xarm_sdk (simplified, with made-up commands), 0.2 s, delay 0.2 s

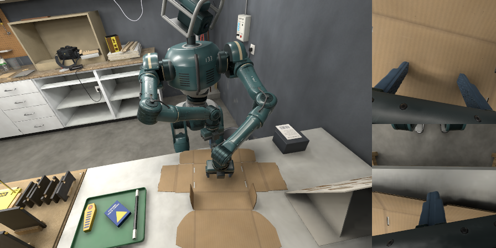R 288 34 43, 7 -1 -100, -25 97 -3, 0. L 450 23 17, -28 5 -96, 18 98 0, 90. Base. Camera 926 -128 711, -79 4 -61, 13 99 -10
right.set_servo_cartesian([288.2, 33.8, 43.3, -178.2, 3.6, -165.6])
right.set_gripper_position(0)
left.set_servo_cartesian([449.7, 22.9, 16.9, 179.9, -16.3, 169.6])
left.set_gripper_position(695)
base.move(0.0, 0.0, 0.0)

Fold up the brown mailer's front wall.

right.set_servo_cartesian([313.6, 17.5, 58.5, -178.0, 15.7, -166.2])
left.set_servo_cartesian([443.9, 25.8, 2.0, 179.2, -17.7, 169.7])
left.set_gripper_position(698)
base.move(-0.2, 0.1, 0.0)
